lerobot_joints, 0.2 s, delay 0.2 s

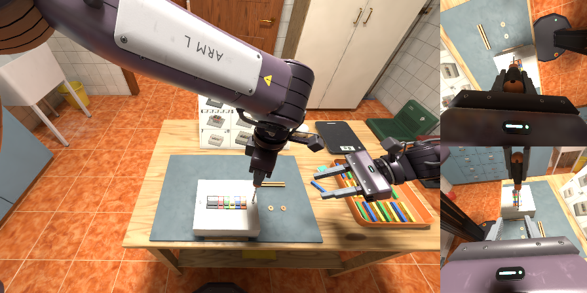R joints 121 95 -126 113 -60 51 -149, 381 -263 232, 1 86 -51, 100 -1 1, 46. L joints 139 -10 -123 96 -41 43 -89, 403 -102 246, 0 0 -100, -93 36 0, 33. Torso joints 750. Base. Camera 134 -3 650, 67 1 -74, 1 -100 0
{"right_j1.pos": 121.5, "right_j2.pos": 94.9, "right_j3.pos": -125.9, "right_j4.pos": 112.6, "right_j5.pos": -60.3, "right_j6.pos": 50.5, "right_j7.pos": -149.3, "right_grip.pos": 42, "left_j1.pos": 138.7, "left_j2.pos": -10.5, "left_j3.pos": -122.8, "left_j4.pos": 95.9, "left_j5.pos": -41.3, "left_j6.pos": 43.3, "left_j7.pos": -89.3, "left_grip.pos": 30, "t1.pos": 750.0, "forward.pos": 0.0, "left.pos": 0.0, "turn_left.pos": 0.0}

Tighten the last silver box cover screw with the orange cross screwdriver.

{"right_j1.pos": 121.5, "right_j2.pos": 95.0, "right_j3.pos": -125.9, "right_j4.pos": 112.6, "right_j5.pos": -60.3, "right_j6.pos": 50.5, "right_j7.pos": -149.4, "right_grip.pos": 42, "left_j1.pos": 130.6, "left_j2.pos": -7.0, "left_j3.pos": -114.5, "left_j4.pos": 94.3, "left_j5.pos": -56.5, "left_j6.pos": 37.8, "left_j7.pos": -43.8, "left_grip.pos": 0, "t1.pos": 750.1, "forward.pos": 0.0, "left.pos": 0.0, "turn_left.pos": 0.0}
